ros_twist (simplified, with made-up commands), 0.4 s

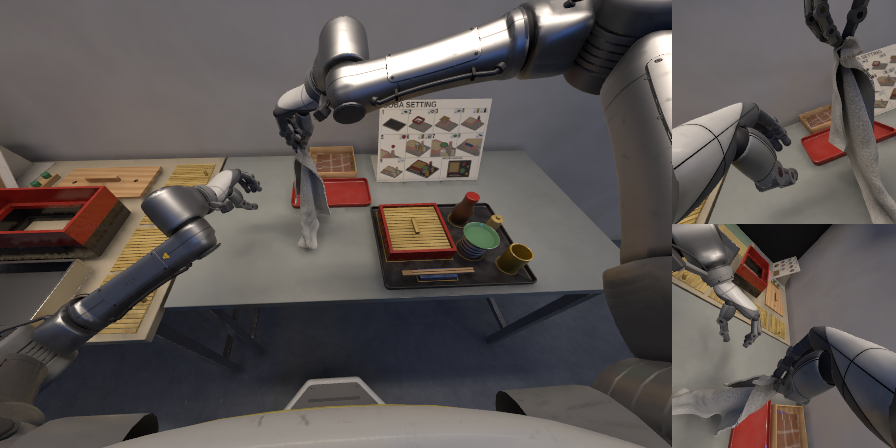R 650 59 1144, 23 -4 -97, 41 91 6, 0, tips 17 44 133, 25 60 135, 6 60 135, -11 54 131. L 620 200 998, 34 -37 -86, -93 -1 -37, 36, tips 14 -25 134, 25 -76 135, 6 -77 135, -11 -77 131. Base. Head -3 50. Camera 133 -3 1452, 64 -3 -77, -5 -100 0

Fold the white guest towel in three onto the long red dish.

right_twist: {linear: {x: 0.013, y: 0.016, z: 0.007}, angular: {x: -0.01, y: 0.00, z: -0.08}}
right_gripper: {position: 0.000}
right_thumb: {thumb_x: 0.000, thumb_y: 0.000, thumb_z: 0.000}
right_index: {index_x: 0.000, index_y: 0.000, index_z: 0.000}
right_middle: {middle_x: 0.000, middle_y: 0.000, middle_z: 0.000}
right_ring: {ring_x: 0.000, ring_y: 0.000, ring_z: 0.000}
left_twist: {linear: {x: -0.004, y: -0.013, z: 0.010}, angular: {x: -0.57, y: 0.09, z: 0.32}}
left_gripper: {position: 0.036}
left_thumb: {thumb_x: 0.000, thumb_y: 0.000, thumb_z: 0.000}
left_index: {index_x: 0.000, index_y: 0.000, index_z: 0.000}
left_middle: {middle_x: 0.000, middle_y: 0.000, middle_z: 0.000}
left_ring: {ring_x: 0.000, ring_y: 0.000, ring_z: 0.000}
cmd_vel: {linear: {x: 0.000, y: 0.000}, angular: {z: 0.000}}
head: {pan: 0.00, tilt: 0.00}
